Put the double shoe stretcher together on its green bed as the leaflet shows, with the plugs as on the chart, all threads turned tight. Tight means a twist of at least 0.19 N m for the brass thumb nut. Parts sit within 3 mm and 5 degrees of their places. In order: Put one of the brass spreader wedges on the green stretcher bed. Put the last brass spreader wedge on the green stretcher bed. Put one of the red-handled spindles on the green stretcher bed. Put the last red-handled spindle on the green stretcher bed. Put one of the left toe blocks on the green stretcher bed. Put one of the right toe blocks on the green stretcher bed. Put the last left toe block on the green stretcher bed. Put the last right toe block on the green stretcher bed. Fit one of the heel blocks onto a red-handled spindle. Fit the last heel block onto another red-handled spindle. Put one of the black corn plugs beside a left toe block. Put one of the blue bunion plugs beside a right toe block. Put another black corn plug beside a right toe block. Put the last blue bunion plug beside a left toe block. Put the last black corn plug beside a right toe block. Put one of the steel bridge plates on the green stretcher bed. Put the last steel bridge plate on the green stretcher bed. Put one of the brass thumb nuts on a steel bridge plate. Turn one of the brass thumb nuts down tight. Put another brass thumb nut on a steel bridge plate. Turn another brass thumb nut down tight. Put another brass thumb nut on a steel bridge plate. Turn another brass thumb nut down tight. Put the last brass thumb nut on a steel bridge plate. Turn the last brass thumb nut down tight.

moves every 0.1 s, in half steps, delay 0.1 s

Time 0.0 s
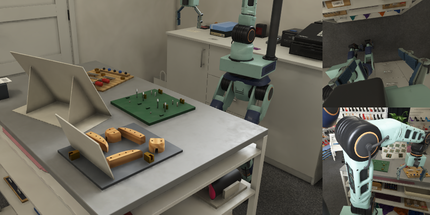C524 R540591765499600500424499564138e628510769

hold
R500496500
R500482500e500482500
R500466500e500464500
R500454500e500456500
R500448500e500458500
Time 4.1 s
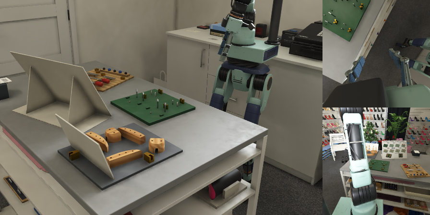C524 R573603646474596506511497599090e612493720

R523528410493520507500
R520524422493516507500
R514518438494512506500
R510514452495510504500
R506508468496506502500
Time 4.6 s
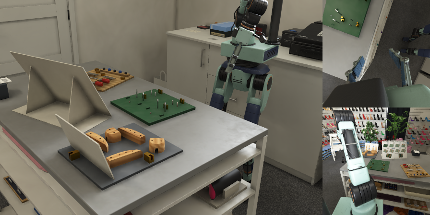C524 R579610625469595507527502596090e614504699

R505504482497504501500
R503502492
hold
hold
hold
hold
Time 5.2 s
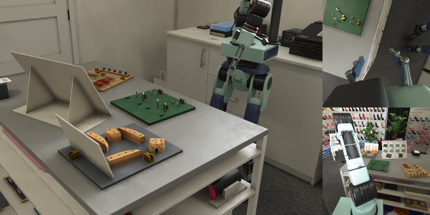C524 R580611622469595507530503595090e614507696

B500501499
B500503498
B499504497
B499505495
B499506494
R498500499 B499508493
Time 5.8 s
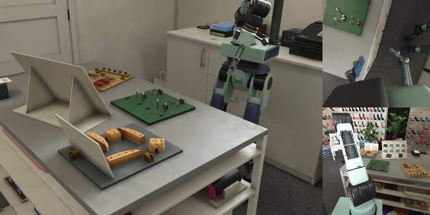C524 R580611621469595507531503595090e615507695

B499509493
B499510492
B499511490
B498513489
B498514488
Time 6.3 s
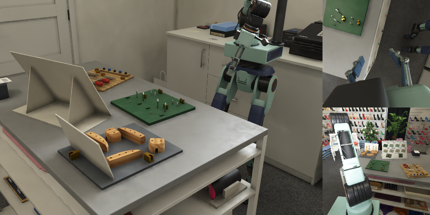C524 R580611620469595508533503594090e617507693

B498515487
B498516486
B498518485
B498519483
B498520482
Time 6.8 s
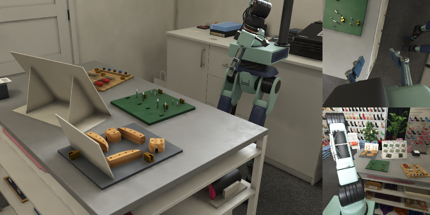C524 R580611618470595509538503592090e621507688

B497521482
B497522481
B497524480
B498525479
B497526478
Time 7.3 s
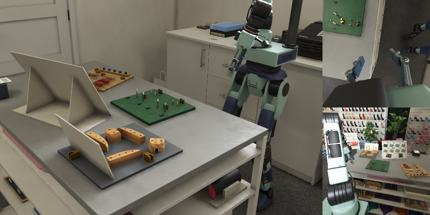C524 R580611615470595511545503589090e626507682

B497526477
B497527476
B497528476
B497529475
B497531473
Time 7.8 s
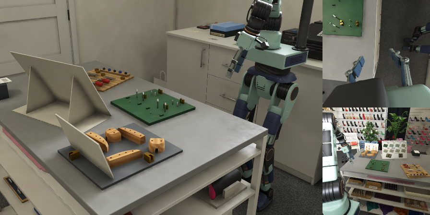C524 R579611611471595514552503586090e631507674

B496531473
B496533472
B496533472
B497534471
B497534471
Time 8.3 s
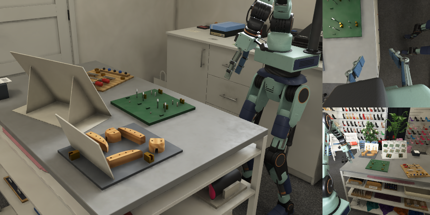C524 R578611606473595517561503579090e637507664

B496535470
B496535469
B496536468
B496538468
B496539468
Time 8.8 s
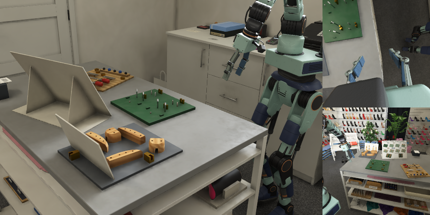C524 R577611602475595519569503572090e641507652

B496539467
B496539466
B496538466
B496539466
B496540466
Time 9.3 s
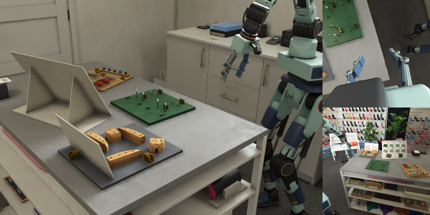C524 R574611597478595522577503563090e645507639

B496540466
B496540465
B496541465
B496541465
B495541465
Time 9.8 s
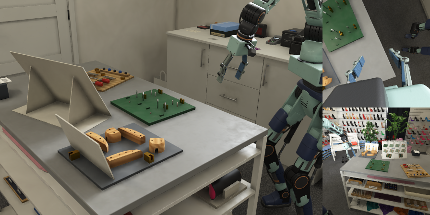C524 R571611592481595525586503551090e646507624

B495541465
B496541465
B496542464
B496542464
B496541464
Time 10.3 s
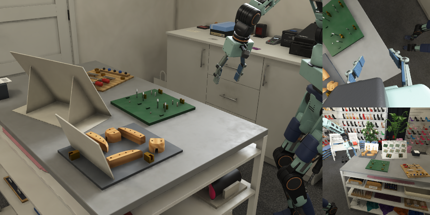C524 R567611588485595528592503539090e646507609

B496541465
B496541464
B496541464
B496541465
B495541465
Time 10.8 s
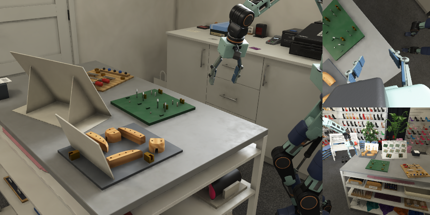C524 R563611584489595530596503526090e644507595

B496540466
B496540465
B496539466
B496538467
B496539467
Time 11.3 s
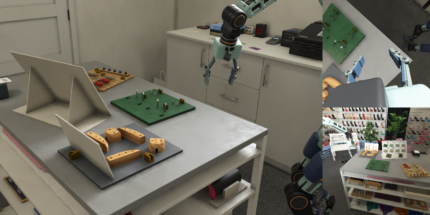C524 R558611581493595531599503513090e640507581

B496538467
B496538468
B496538468
B496537468
B496536469
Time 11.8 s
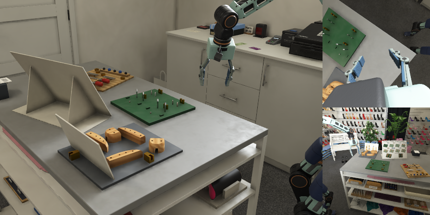C524 R553611578497595531600503501090e635507568

B496535470
B496534470
B496534470
B497533472
B497533472
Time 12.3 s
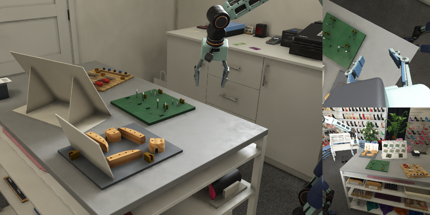C524 R549611577500595532599503489090e628507557

B497531473
B496530474
B496530475
B497529476
B497528476
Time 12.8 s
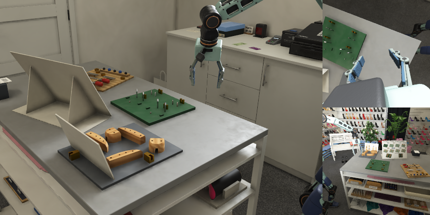C524 R545611576504595531598503479090e622507548

B497527476
B497526477
B497525478
B497523480
B498522481
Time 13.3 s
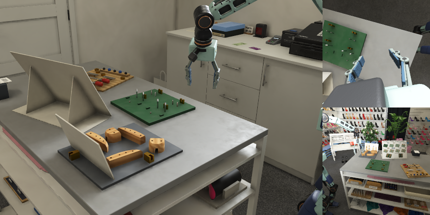C524 R541611575506595531596503471090e615507541

B498521482
B498520483
B497519483
B497519484
B498517485
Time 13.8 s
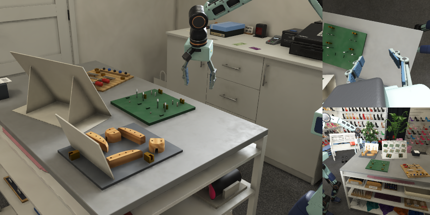C524 R538611575509595531593503464090e610507536

B499515487
B498515488
B498514489
B498512489
B499510490
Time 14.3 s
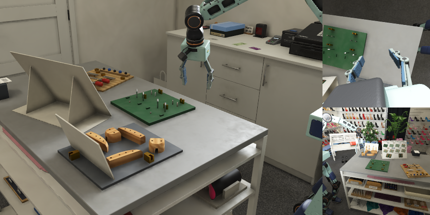C524 R535611575510595530591503459090e605507532

B499509492
B499508493
B499507494
B499506495
B500505497
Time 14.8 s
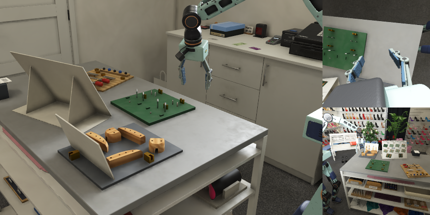C524 R534611575511595530590503457090e603507530

B500503498
B500502498
hold
hold
hold
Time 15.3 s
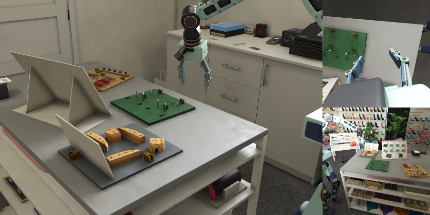C524 R534611575511595530590503456090e602507529

B500501500
B500504500
B500507500
B499510501
B499513501
B499516502
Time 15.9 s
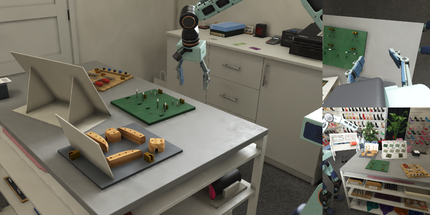C524 R532611573511595530590503456090e600507527

B499519502
B499521502
B499524502
B499526502
B499529502
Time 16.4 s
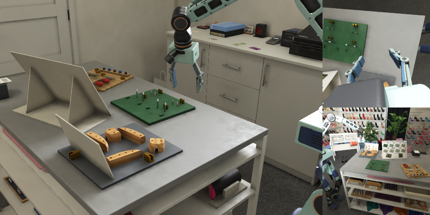C524 R524611565511595530590503457090e592507520

B499530502
B498532503
B498534503
B498535503
B498537503
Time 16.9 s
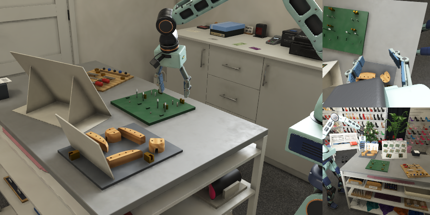C524 R512611553511595530590503457090e580507507

B498538503
B499538503
B499539504
B498540504
B498539503
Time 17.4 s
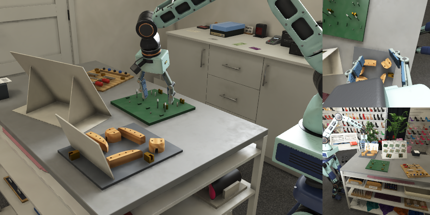C524 R495611536510595530591503459090e565507492

B498539503
B498538503
B498537503
B498536503
B498536503
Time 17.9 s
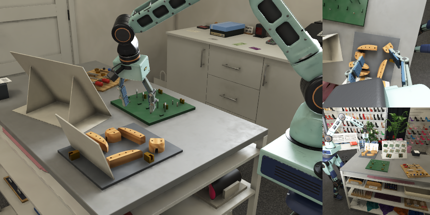C524 R480611518510595530591503460090e550507475

B498535503
B499533503
B499531503
B499529503
B498526502
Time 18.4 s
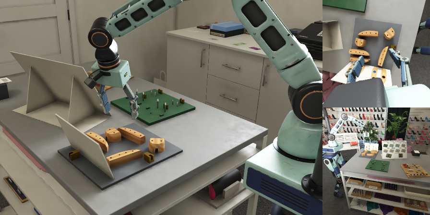C524 R467611505510595530592503461090e537507461

B498525502
B499522502
B500519502
B499516501
B499514501
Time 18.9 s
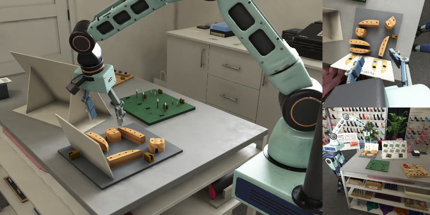C524 R457611493509595530592503461090e528507451

B499511501
B500508501
B500505500
hold
hold
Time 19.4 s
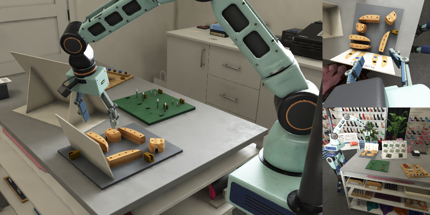C524 R453611488509595530592503462090e524507447

R500498500500500500460
R493496503501506498460
R487490506501514498460
R474480514501526496460
R464470519503536492466
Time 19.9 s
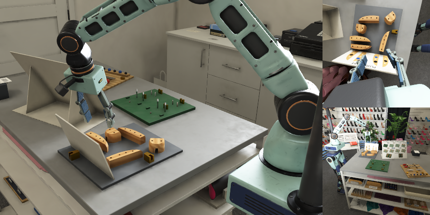C524 R452610489512595530590503457065e522509447

R458470520505540492500
R455468521507540493500
R463472517507534493500
R473478516506528494500
R482486510505518496500
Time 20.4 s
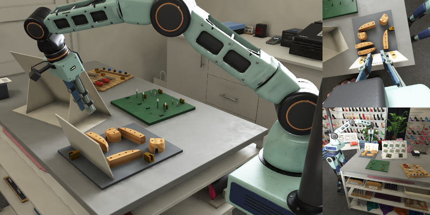C524 R441601494528592527570500429031e506528451

R490492505502512497500
R496496502
hold
hold
hold
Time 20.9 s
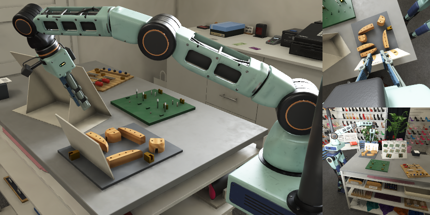C524 R439599496533591526563500422031e500540454

B500501500
B502504499
B505511498
B508519496
B510525494
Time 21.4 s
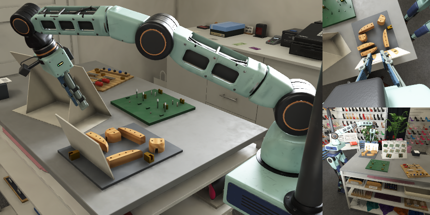C524 R436599495533591526562500422031e498540453

B512529493
B514531493
B514532493
B513530493
B511525494
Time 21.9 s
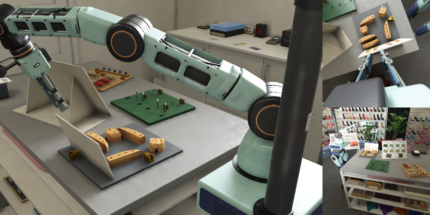C524 R421599492534591525560500420031e483540449

B508520496
B505513497
B502505499
hold
hold
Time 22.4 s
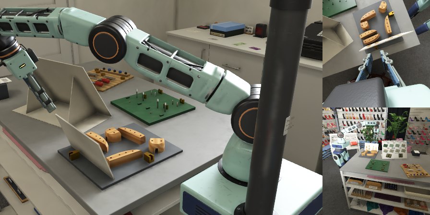C524 R414599491534591525560500420031e474540447

hold
hold
hold
R500512500
R500528500
R498552499
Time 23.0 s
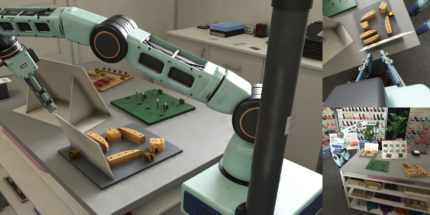C524 R414600491534591525560500420031e474540447

R498574499
R498598499
R498608499
R497604498502500501500
R497590498502500501500
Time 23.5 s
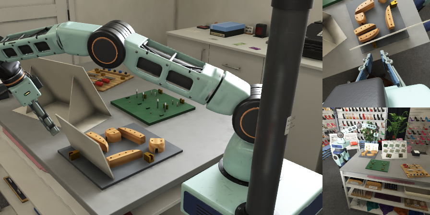C524 R414622491534591525559499420031e472544446

R498574499
R497556501
R498536499
R500520500
R500510500
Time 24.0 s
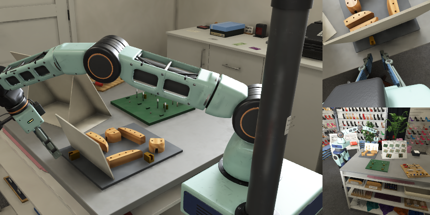C524 R414640491534590525559500419031e470552446

hold
hold
R500500500
hold
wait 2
R507502504
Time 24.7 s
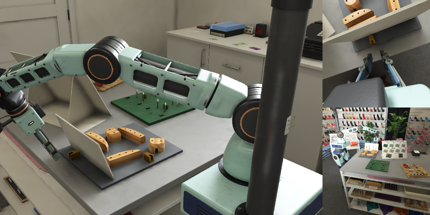C524 R414642491534591525559500420031e470552446

R517508511
R526512519500498500500
R530514524
R530512524
R526512522
